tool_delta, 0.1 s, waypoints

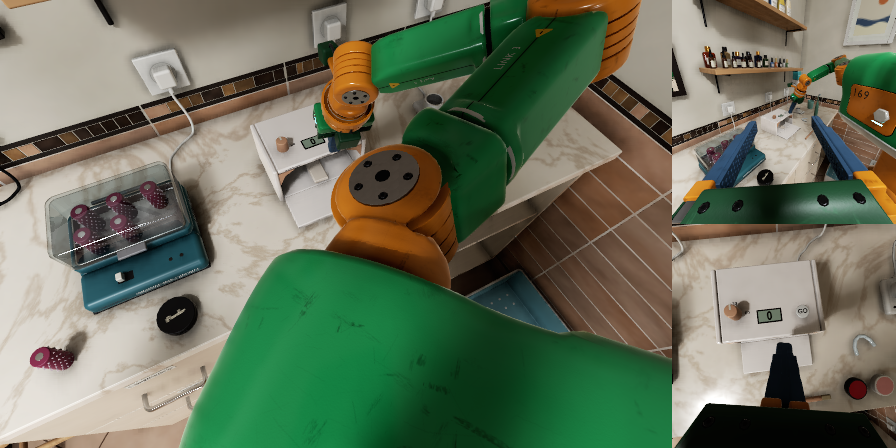R -2 455 411, -11 92 38, 97 2 24, 0. L -307 247 -44, 48 7 87, 87 -13 -47, 80. Camera 1399, 0 88 48, 100 0 0

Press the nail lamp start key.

R521511503498497506501 L500499502500500500500
